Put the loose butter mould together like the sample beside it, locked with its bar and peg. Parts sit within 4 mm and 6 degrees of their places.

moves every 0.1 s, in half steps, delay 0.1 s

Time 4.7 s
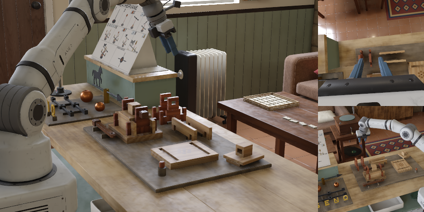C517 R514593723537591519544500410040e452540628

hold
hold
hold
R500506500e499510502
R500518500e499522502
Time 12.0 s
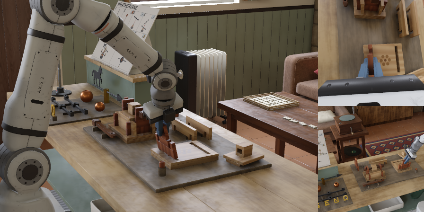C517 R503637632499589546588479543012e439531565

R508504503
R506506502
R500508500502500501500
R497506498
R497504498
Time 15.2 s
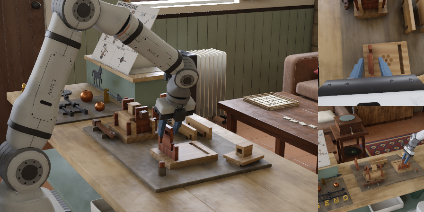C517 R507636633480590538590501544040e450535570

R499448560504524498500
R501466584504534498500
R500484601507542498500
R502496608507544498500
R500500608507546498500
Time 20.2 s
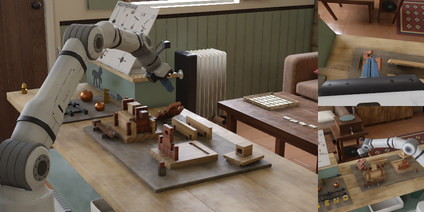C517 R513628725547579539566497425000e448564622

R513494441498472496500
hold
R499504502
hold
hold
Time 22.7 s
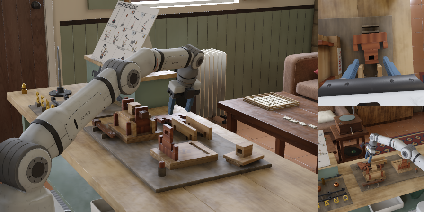C517 R519647716483594530587501549066e473590624

R497538508
R498536506
R496534505
R498530503
R498518503
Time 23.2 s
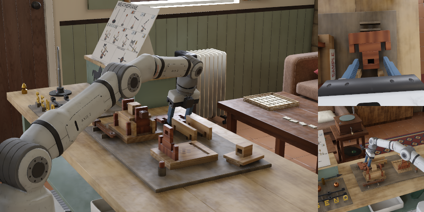C517 R518656717482594529587501550066e473593626

hold
hold
hold
R500500500500500500460
R500498500500500500460
R500498500500500500460
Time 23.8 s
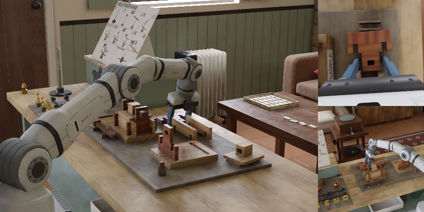C517 R518658718482594530587501549060e473594626

R500500500500500500460
R500500500500500500460
R500500500500500500490
R498496499500500500490
R500474497500502500490
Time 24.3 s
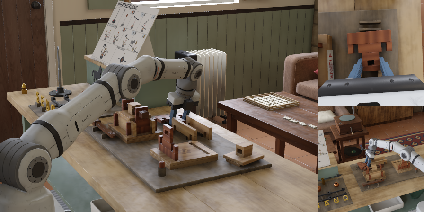C517 R518657718482594530587501550043e473594626

R500448497500504503500
R497430490498512509500
R495430484493520515500
R494442478491526521500
R493458477489530524500
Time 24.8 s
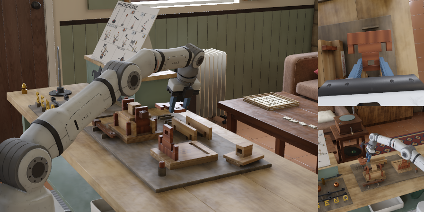C517 R518643715479593529591508540043e473591625

R492472474489532524500
R491478475489532524500
R492480474488530526500
R494484475486530525500
R492484474486530525500
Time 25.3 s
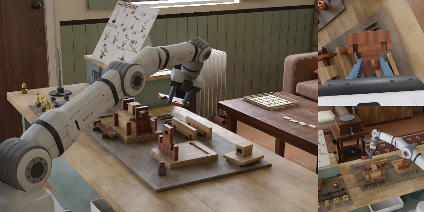C517 R516637709466590527594532512043e476591622

R490480474486532525500
R492482474486532525500
R494484475484530523500
R494482475484530523500
R494482475483530525500
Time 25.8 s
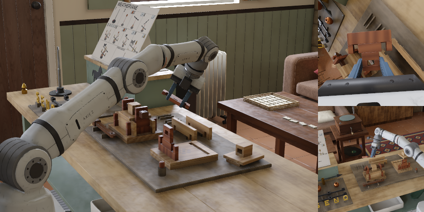C517 R514632703455585526584551481043e478588619

R492480474483528525500
R491482475483528525500
R491482475482528524500
R494482475482528524500
R494480475482526524500
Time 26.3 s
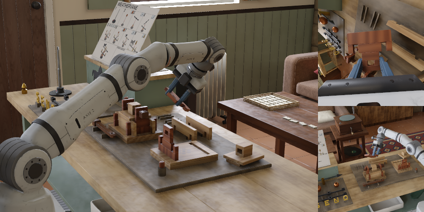C517 R512628696444578526563561452043e480585615

R491480475482526524500
R493480477482526524500
R494482475480526525500
R494482475480526525500
R494480475480524525500
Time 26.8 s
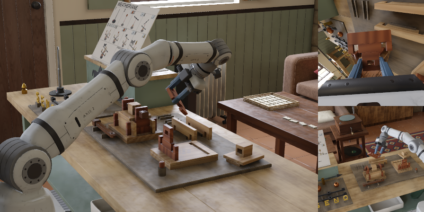C517 R511623690434569528535562429043e481581611

R494480475479524524500
R496482476479522524500
R493480477479522524500
R493480477478522526500
R494480475478522526500
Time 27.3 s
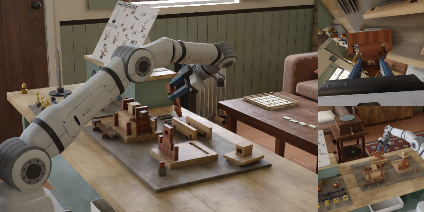C517 R509618684426559530506551414043e482577607

R494482475479520524500
R494486475480518525500
R496490476479518524500
R497496478479518524500
R494500478479518524500
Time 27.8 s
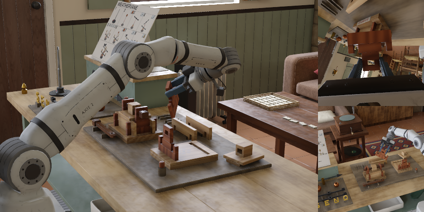C517 R508615678419548533481532407043e483573602

R493510479479516524500
R496518479479514524500
R496536479480514522500
R496556479481512521500
R497572485487508517500
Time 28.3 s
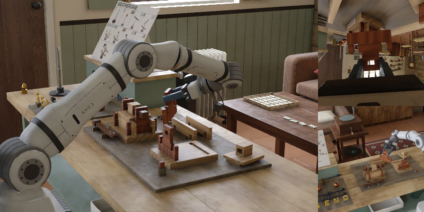C517 R507620672415537537463508407043e484572599

R499580492491506511500
R500570497
R500552497
R498528499498500499500
hold
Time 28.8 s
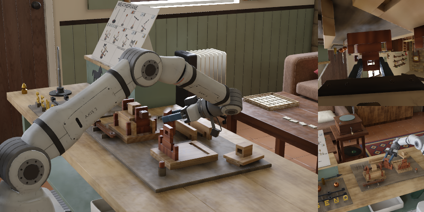C517 R507637671414533538460501409043e488578600

hold
R500498500
hold
R503502500503500502500
R506506499
R504510498503502502500
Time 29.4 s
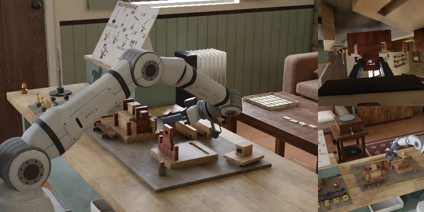C517 R507638671414533538460501409043e488578600

R500506500
R498504499
R500504500
R500504500
R500504500
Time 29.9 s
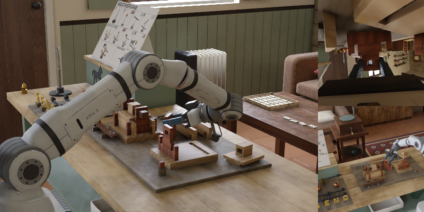C517 R507640671414532540459501409043e489580600

hold
hold
R500500500
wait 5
R500500500500500500517
hold
hold
hold
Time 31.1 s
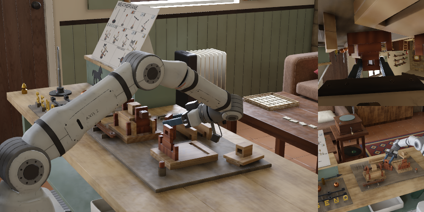C517 R507640671414531539459501409050e489580600

hold
hold
R505496496
R524490488
R536486483
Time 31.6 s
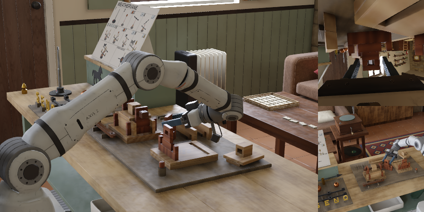C517 R508640671414532539459501409060e489580600

R539486482
R528478486501496496500
R512466491504492488500
R497462498509484479500
R490470497514474465500
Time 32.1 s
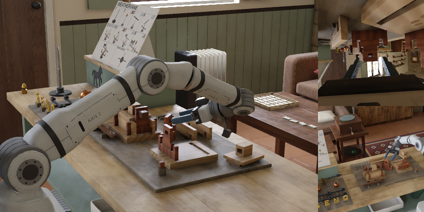C517 R515635667414534538461504408060e492582598

R488484499517466455500
R490492497518464451500
R488498499519462449500
R491504498520462448500
R490504500519460446500
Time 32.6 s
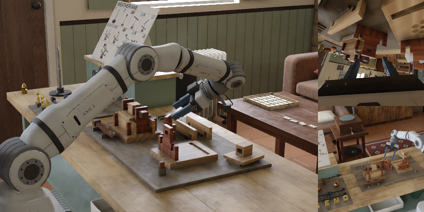C517 R512631666424561522494527404060e484573600

R493502499519460446500
R494500501519460446500
R494500501520462448500
R495498504520462448500
R494498505520462448500
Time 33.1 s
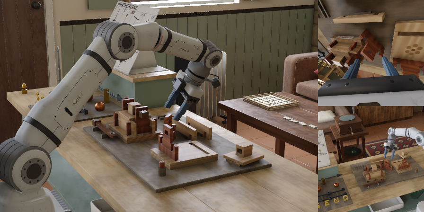C517 R510632666454588513542535416060e470558598

R495496506519462446500
R495496506519462446500
R495494506520462448500
R495494506519464449500
R495492506516468457500
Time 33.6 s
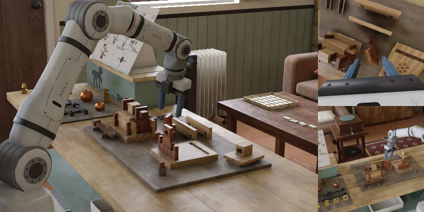C517 R509631668493597521580518443060e454543591

R495494506513476467500
R499496504509484479500
hold
R500500500
hold
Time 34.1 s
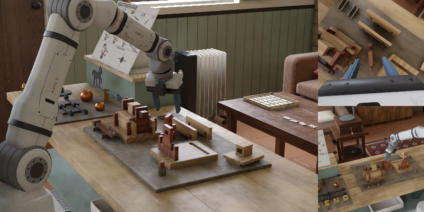C517 R508630669513594532592501460060e446538585

hold
R499516504500502500480
R499534507
R499548507500502500500
R501548506
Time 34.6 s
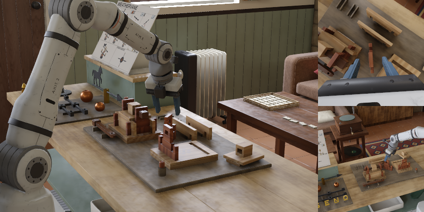C517 R508634670513594531591501460055e447539587

R501540506
R502532504
R502518501
R500506500
hold
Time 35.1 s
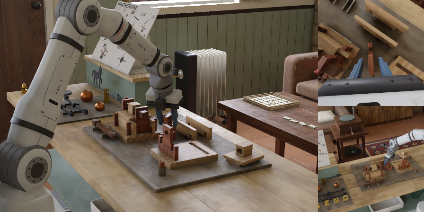C517 R509643671513594531591501459040e449541590

hold
R500500500500500500460
hold
hold
hold
hold
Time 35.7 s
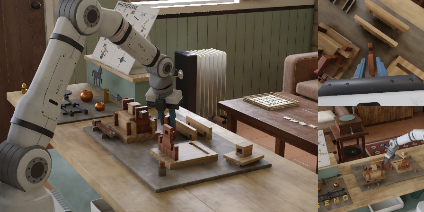C517 R509643671513594531591501459022e449541590

hold
hold
hold
R501486498501498498500
R504462495501496498500
R513446483501486496500
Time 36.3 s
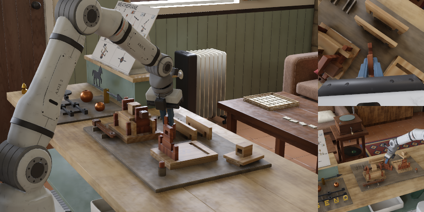C517 R509642671514594532592500460012e449541590

R527448465499468492500
R538464448499452489500
R544478440500444487500
R546488437500442487500
R547494436499442484500
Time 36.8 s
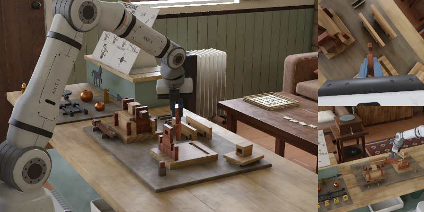C517 R517632660509593536600492494012e449538582

R546498437499444484500
R544504440499444484500
R537514453499454489500
R526524467499468492500
R512524481499482494500
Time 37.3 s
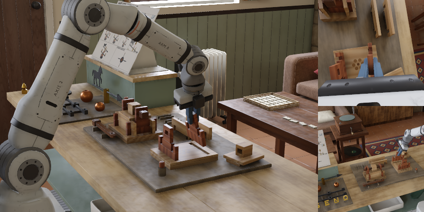C517 R528633645502592539590481539012e455539577

hold
R501502498
hold
R500500500
R498502499
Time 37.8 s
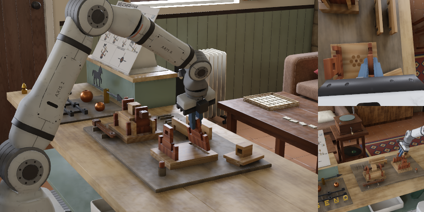C517 R529636644502592539588479543012e458540577

R500506500
R500510500499500502500
R500510500
R498508499
R497506498
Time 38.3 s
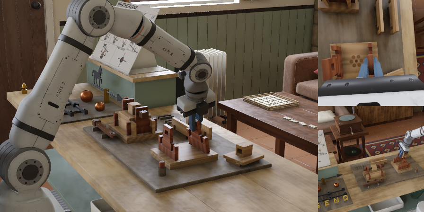C517 R529638644502592539588480543012e458540577

R497502498499500502500
R500500500498500506500
R503502502494500511500
R508502503493500512500
R506502505493500512500
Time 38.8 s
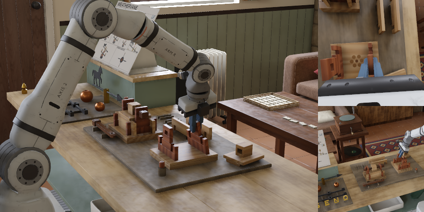C517 R529638644497593536589486544012e460541578

R508502503496500512500
R508504503496500512500
R508504503494500511500
R508504503494500511500
R505504504495500509500
